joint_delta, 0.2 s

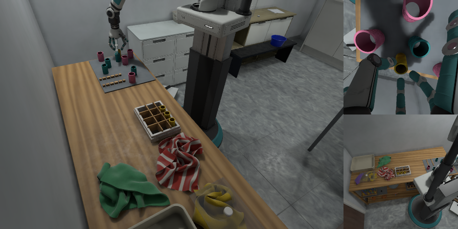R joints 66 69 75 0 36 -13, 305 -561 85, 0 0 -100, 59 -81 0, 39, tips 0 -27 147, 113 -37 129, 16 22 147, -16 22 147, -112 -36 129. Torso joints 867. Base. Camera 1054 738 769, -54 -50 -68, -71 70 5

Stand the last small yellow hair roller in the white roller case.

R500514491500494500491t500505500i500500500m497496500r503496500l500500500 B500500500
